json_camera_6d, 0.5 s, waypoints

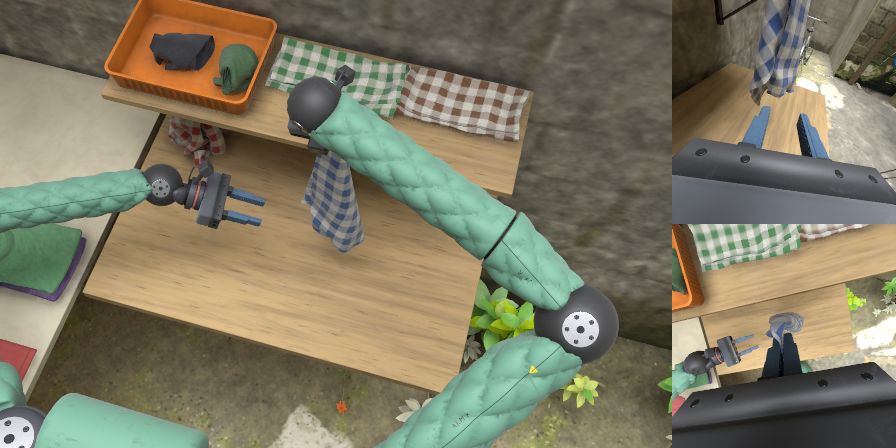R -11 -149 1385, 9 14 99, 96 24 -13, 2. L -169 -27 1666, 94 26 23, -12 87 -48, 39. Base. Camera 1705, 1 -46 -89
{"right": {"position": [-0.011, -0.149, 1.385], "rotation": [0.250, -0.961, 0.116, 0.964, 0.235, -0.127], "gripper": 0.002}, "left": {"position": [-0.169, -0.027, 1.666], "rotation": [0.328, -0.420, -0.846, -0.124, 0.869, -0.479], "gripper": 0.039}, "base": [0.000, 0.000, 0.000]}

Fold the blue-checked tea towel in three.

{"right": {"position": [-0.009, -0.149, 1.385], "rotation": [0.250, -0.961, 0.116, 0.964, 0.236, -0.126], "gripper": 0.005}, "left": {"position": [-0.116, -0.042, 1.713], "rotation": [0.169, -0.405, -0.899, -0.385, 0.812, -0.438], "gripper": 0.039}, "base": [0.000, 0.000, 0.000]}
